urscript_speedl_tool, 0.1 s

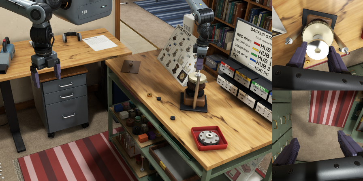R -352 704 1162, 0 100 0, 67 0 74, 94. L 381 837 1588, 0 100 0, -13 0 -99, 51. Base. Camera 1099, 2 54 84, 100 -3 0

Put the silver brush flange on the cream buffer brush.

speedl(in_tool([0.000, 0.000, 0.000, 0.00, 0.00, 0.00]), a=5) # right
rq_move(0) # right
speedl(in_tool([0.000, 0.002, 0.013, 0.00, 0.00, 0.00]), a=5) # left
rq_move(144) # left
set_base([0.000, 0.000, 0.00])
